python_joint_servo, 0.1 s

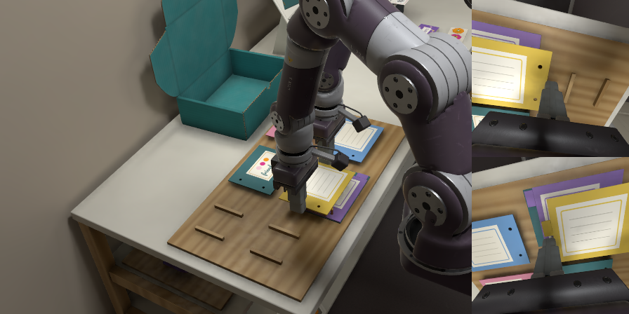R joints -21 26 28 107 -1 18 21, 380 -67 53, 1 0 -100, -1 100 0, 0. L joints -19 23 32 108 -4 18 23, 366 89 53, -1 2 -100, -1 100 2, 0. Torso joints 691. Base. Camera -53 789 862, 48 -61 -63, -83 -54 -11
right.servo_j([-0.367, 0.448, 0.497, 1.865, -0.011, 0.320, 0.367])
right.gripper.move(0.000)
left.servo_j([-0.331, 0.395, 0.552, 1.893, -0.064, 0.318, 0.404])
left.gripper.move(0.000)
torso.move(0.691)
base.move(0.000, 0.000, 0.000)

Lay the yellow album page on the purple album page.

right.servo_j([-0.341, 0.404, 0.523, 1.930, 0.012, 0.280, 0.318])
left.servo_j([-0.403, 0.374, 0.564, 1.924, -0.001, 0.282, 0.417])
